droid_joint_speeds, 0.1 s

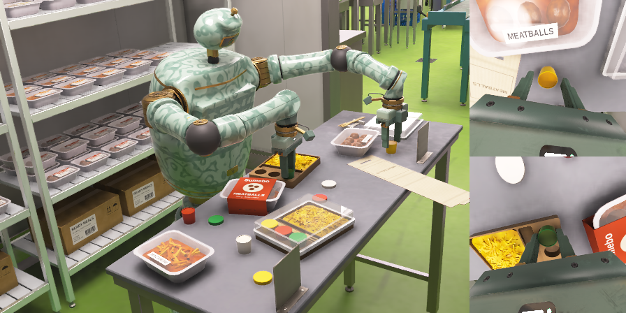R joints 104 27 -87 110 -126 114 38, 457 -73 43, -1 0 -100, 14 -99 0, 35. L joints 112 41 -102 75 130 -104 56, 614 294 40, 0 1 -100, 16 99 1, 55. Torso joints 218. Base. Camera 1342 -1268 721, -62 68 -38, 76 65 -9

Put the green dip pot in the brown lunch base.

[-0.01, -0.01, -0.01, 0.00, -0.01, -0.01, 0.01, 0.71, -0.02, -0.01, 0.01, -0.04, -0.01, 0.01, -0.03, 0.50, 0.000, 0.000, 0.000, 0.00]
